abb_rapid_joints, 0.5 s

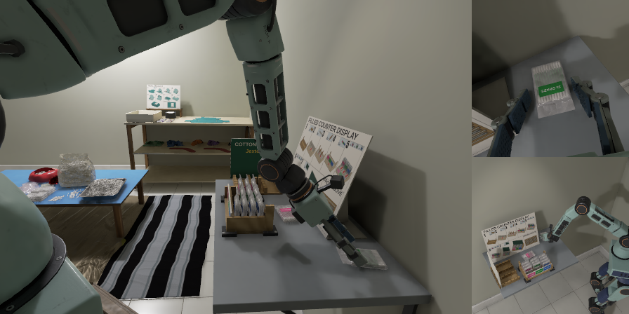R joints 8 58 4 100 -101 39 -33, 611 -210 35, 34 -62 -71, -87 -49 0, 73. Torso joints 405. Base. Camera 43 -283 400, 76 58 -28, 61 -79 3
MoveAbsJ [7.7,57.6,4.1,100.4,-100.9,39.2,-32.8], vmax, fine, tool0;
g_MoveTo 72.5;
Set_torso [405.5];
Set_base [0.0,0.0,0.0];

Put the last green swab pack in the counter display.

MoveAbsJ [7.5,59.3,3.8,99.6,-102.3,39.1,-31.2], vmax, fine, tool0;
g_MoveTo 54.5;
Set_base [0.1,0.2,0.0];
